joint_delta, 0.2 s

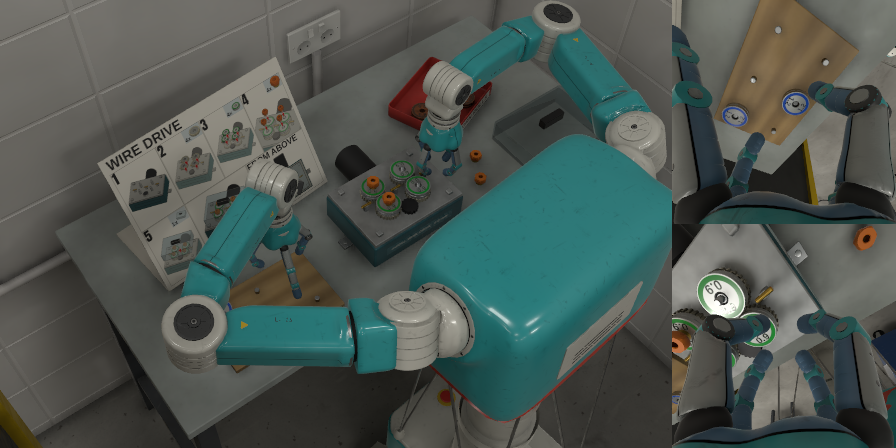R joints 83 43 -62 122 -86 97 94, 346 -103 148, 1 1 -100, -100 -3 -1, 37, tips 0 -25 123, 25 0 123, 0 25 123, -25 0 123. L joints 73 74 -58 125 -83 92 -42, 378 273 149, 1 0 -100, -33 -94 0, 60, tips 0 36 123, 90 0 114, 0 -37 123, -96 0 109. Torso joints 408. Base. Camera -376 769 1453, 46 -38 -80, -66 -76 -1

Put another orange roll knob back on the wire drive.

R456589527560511501230501t500500500i500500499m500500500r500500500 Lt500500499i504500496m500500500r500500500 B500500500
